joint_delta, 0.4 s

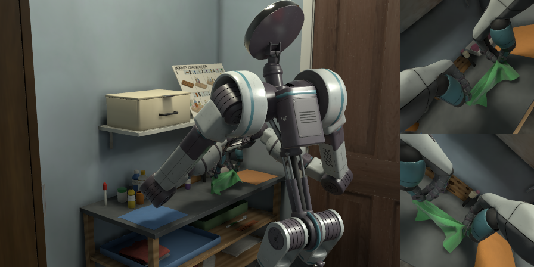R joints 31 31 -18 123 31 -81 8, 613 -170 102, 5 0 -100, 91 42 5, 0, tips 22 50 151, 30 69 153, 6 70 154. L joints 53 25 -60 125 7 -102 63, 559 -26 103, 4 2 -100, -100 0 -4, 0, tips 22 -52 152, 30 -70 154, 6 -66 153. Torso joints 510. Base. Camera -1296 1068 718, 86 -47 -19, -48 -88 0

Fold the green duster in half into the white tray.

R508485484461484528490500t500506498i500495498m500498499 L491510505469497541495500t500492497i500508497m500501499 B500500500
